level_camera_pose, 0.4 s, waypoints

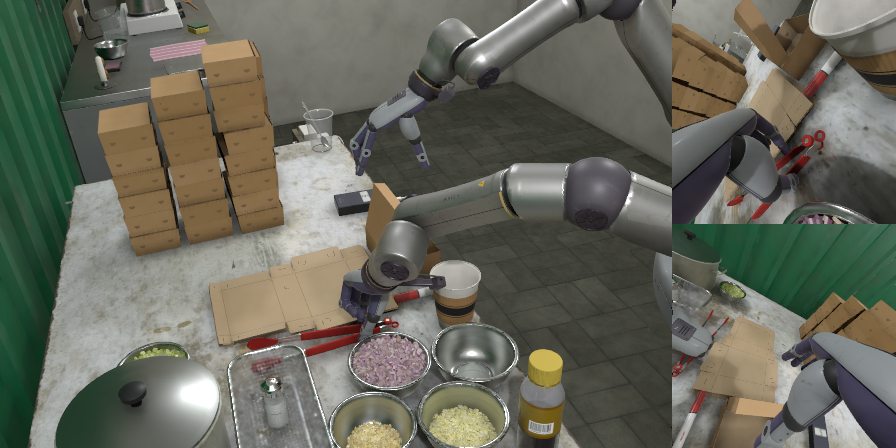R 62 528 1099, 0 100 0, -100 0 8, 106, tips 16 -12 136, 28 115 137, 6 116 138, -18 116 134. L -24 754 891, -29 95 -13, 24 -6 -97, 6, tips 17 -30 136, 24 -70 138, 5 -35 95, -11 -30 84. Camera 777, -5 51 86, 100 9 0
R515632525500600500400500508106t500500500i500500500m500500500r500500500 L494688473471595487524494403006t500500500i500500500m500500500r500500500

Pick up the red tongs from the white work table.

L493680473471595487524494403000t501491499i499509498m500503492r500502492
